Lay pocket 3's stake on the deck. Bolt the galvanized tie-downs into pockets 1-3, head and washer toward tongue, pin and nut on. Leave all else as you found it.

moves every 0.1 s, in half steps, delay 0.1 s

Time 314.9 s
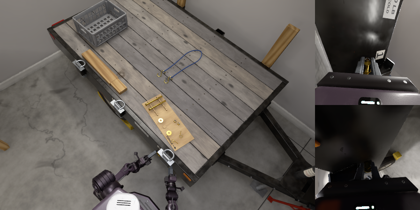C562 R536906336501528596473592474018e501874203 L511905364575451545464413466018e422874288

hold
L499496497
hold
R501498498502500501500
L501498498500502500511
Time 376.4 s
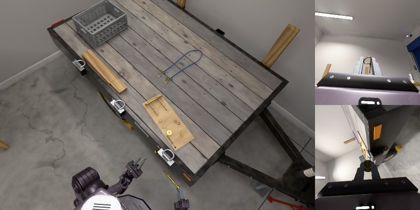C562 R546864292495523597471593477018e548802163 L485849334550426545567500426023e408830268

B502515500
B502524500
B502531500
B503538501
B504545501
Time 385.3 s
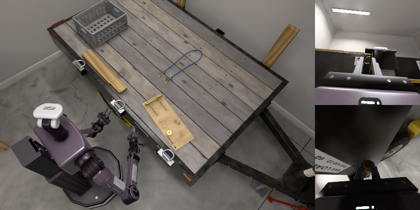C562 R462906415490525596469591473018e468852281 L414894448549426546568500427023e336875380

R475498523e497512520
R484498516
R490496511
R492498504
hold
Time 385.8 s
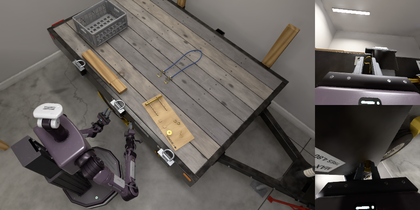C562 R457906422491525596469591473018e467855286 L414894448549426546568500427023e336875380

hold
hold
R494498504
R490498509
R488498511
R488498511
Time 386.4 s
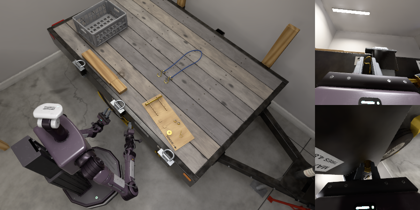C562 R455906423491525596469591473018e466856287 L414894448549426546568500427023e336875380

R490498511
R491496507
R494496504
hold
R498498499
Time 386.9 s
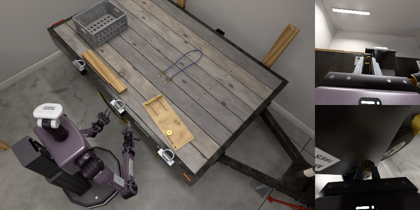C562 R453906425491525596469591473018e465858289 L414894448549426546568500427023e336875380

hold
R498498499
R494498506
R485498514
R474498525
R467496533
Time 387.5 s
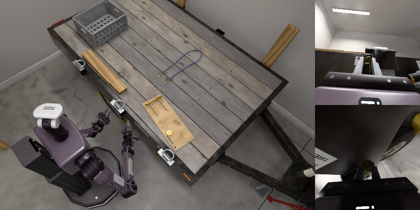C562 R451906427491525596469591473018e464859290 L414894448549426546568500427023e336875380

R471496530
R478498522
R484498516e498506518
R488498511
hold
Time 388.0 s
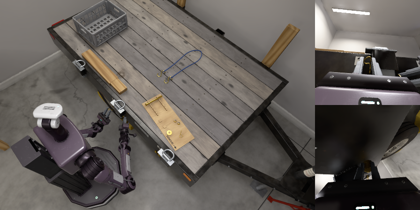C562 R444906434491525596469591474018e462862296 L414894448549426546568500427023e336875380

hold
R498498499
hold
R498498499501500503500
R498498499498500506500 L499506502
R495498502493500508500 L499514502
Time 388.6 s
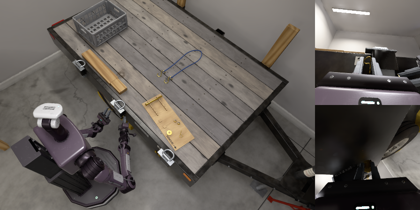C562 R444906435491525596468591473018e461863297 L414894448549426546568500427023e336875380

R494498506487500512500 L499516502
R491498507483500519500 L499514504
R492498506482500521500 L499508502
R492498504484500522500
R495498502488500517500 L498498499
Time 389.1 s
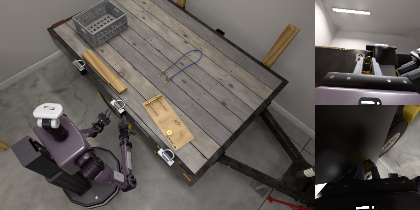C562 R442906436486538592455580460018e463862299 L414898449549426546568500427023e339875382

R497498501492500510500
hold
hold
L502494505
L505492510502502501500
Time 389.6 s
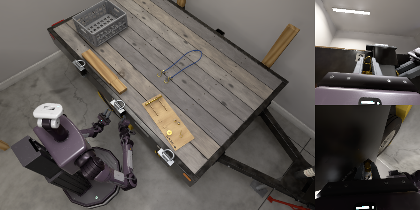C562 R442906437483542589450574456018e464862301 L414897449549426546568500427023e339875382

L507492511
L506496508
L505500504
L503504503
L501504503
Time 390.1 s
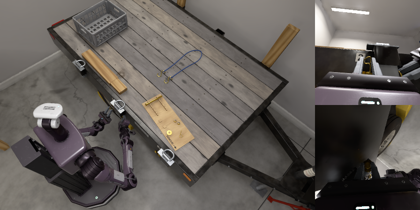C562 R442906437483542589450574456018e464862301 L416897452550426545568501426023e340876384

L501502503
hold
hold
hold
L503504503
L506508506
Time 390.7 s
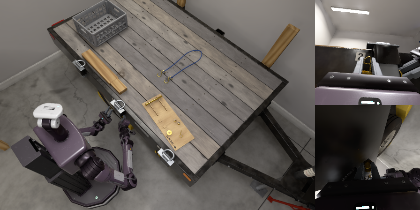C562 R442906437484542589450574456018e464862301 L416897452550426545567501426023e342876385

L507510509
L507510509
L509510510
L511514512
L509516511
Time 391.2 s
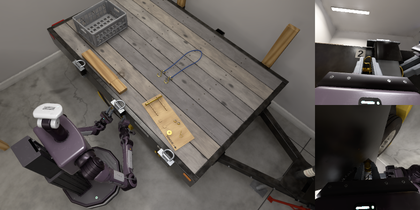C562 R442906437484541590449575457018e463862301 L419900454549425544567501426023e347876389

L507516509
L504510506
hold
R498500499498500499500
hold
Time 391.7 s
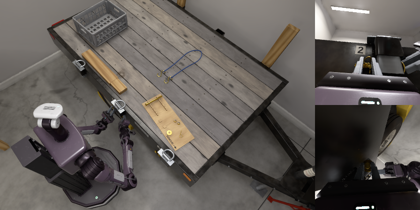C562 R442906437483541590449575457018e464862301 L420902456550426545567501426023e350876391

L496500499
L493498495
L489494494
L488492492
L488492492
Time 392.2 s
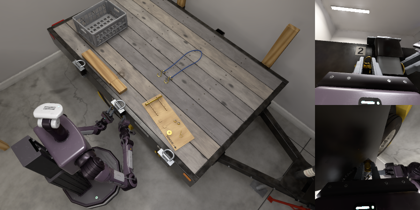C562 R442906437483541590449574456018e464862301 L419901455550426545567501426023e348876390

hold
L495496496
hold
hold
R499500502498502499510 L496496499501500498510
L496496499501500498507
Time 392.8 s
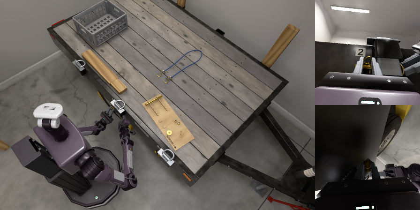C562 R442906437483542589450574456018e464861301 L419901454550426545568501426023e346876388

hold
hold
hold
hold
hold
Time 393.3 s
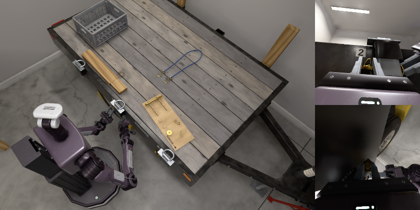C562 R442906437483542589450574455020e464861301 L418901454550426545568501426030e346876388

hold
hold
hold
R498498499 L497500497
R499494491 L494508494
R500490481 L487516489
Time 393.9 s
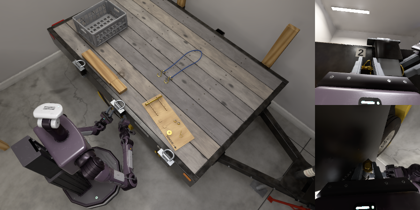C562 R442906437483542589450574455028e464862301 L418901454550426545568501426030e346876388

R504484465 L481526483
R503480455 L476532477
R489486454 L484516473501504504500
R471494456503498499500 L495494471500506511500
R453500452 L510468472499510515500
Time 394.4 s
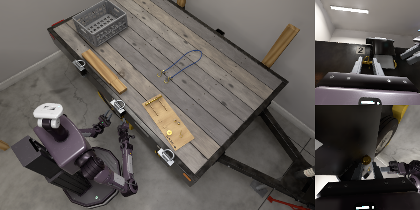C562 R441902426483542589450574455028e465859292 L414907448553427544566503425030e346876388

R439502443 L521444469499512521500
R427500435 L531424460499516527500
R424498431 L538412452498520531500
R433496438e483488458 L544406447498522535500e374452577
R448496450 L548406447499524540500
